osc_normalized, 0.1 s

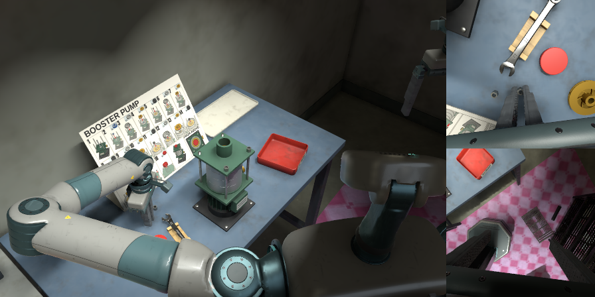R 455 -345 418, 1 0 -100, 0 -100 0, 128. L 501 441 15, 1 0 -100, -95 32 -1, 12. Base. Camera -313 318 1088, 71 -10 -69, -14 -99 0

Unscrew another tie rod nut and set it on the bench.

[0.000, 0.000, 0.000, 0.000, 0.000, 0.000, -1.00, 0.000, 0.000, 0.000, 0.000, 0.000, 0.000, 0.58, 0.000, 0.000, 0.000]
